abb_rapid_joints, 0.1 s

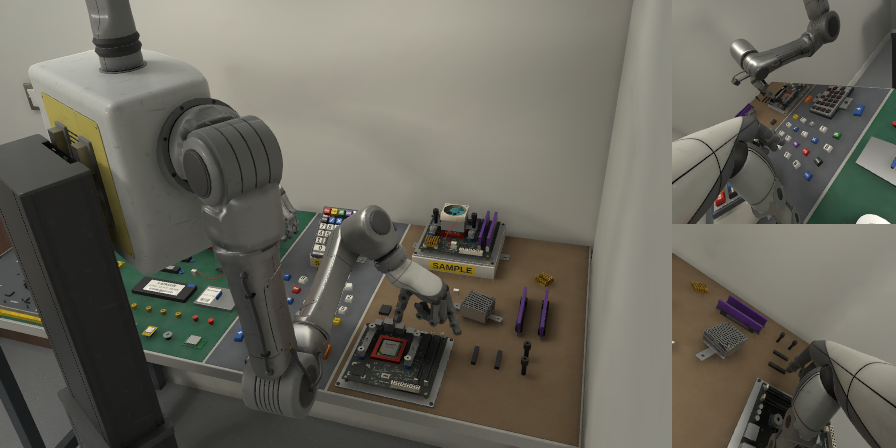R joints -3 5 -28 112 -37 -108 85, 436 -254 65, 1 -2 -100, 36 -93 2, 73, tips 9 -10 133, 17 111 135, 7 47 80, -11 44 71. L joints 27 72 -65 139 58 -42 -11, 378 193 133, 0 0 -100, -14 99 0, 104, tips 9 10 133, 25 -112 135, 7 -113 135, -11 -113 131. Torso joints 906. Base. Camera -307 -903 880, 54 67 -51, 75 -66 -7
T_ROB_R: MoveAbsJ [-2.9,5.0,-27.9,112.2,-37.1,-107.9,84.6], vmax, fine, tool0;
T_ROB_R: g_MoveTo 72.9;
T_ROB_R: Set_thumb [8.8,-10.2,132.8];
T_ROB_R: Set_index [16.5,110.9,134.7];
T_ROB_R: Set_middle [7.0,47.0,79.9];
T_ROB_R: Set_ring [-10.7,43.8,70.8];
T_ROB_L: MoveAbsJ [27.1,71.9,-64.7,139.4,57.9,-41.8,-11.4], vmax, fine, tool0;
T_ROB_L: g_MoveTo 103.7;
T_ROB_L: Set_thumb [8.8,9.9,133.1];
T_ROB_L: Set_index [24.9,-112.5,134.8];
T_ROB_L: Set_middle [6.5,-112.6,135.3];
T_ROB_L: Set_ring [-11.3,-113.2,131.3];
Set_torso [906.0];
Set_base [0.0,0.0,0.0];

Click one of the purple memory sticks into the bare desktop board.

T_ROB_R: MoveAbsJ [-1.1,5.6,-27.2,111.3,-35.8,-108.3,84.5], vmax, fine, tool0;
T_ROB_R: g_MoveTo 62.1;
T_ROB_R: Set_thumb [10.8,-1.2,133.8];
T_ROB_R: Set_index [16.5,103.9,135.7];
T_ROB_R: Set_middle [6.3,46.8,79.3];
T_ROB_R: Set_ring [-10.7,43.8,70.9];
T_ROB_L: MoveAbsJ [27.1,71.8,-64.7,139.2,57.9,-41.8,-11.4], vmax, fine, tool0;
Set_base [0.1,0.1,0.0];
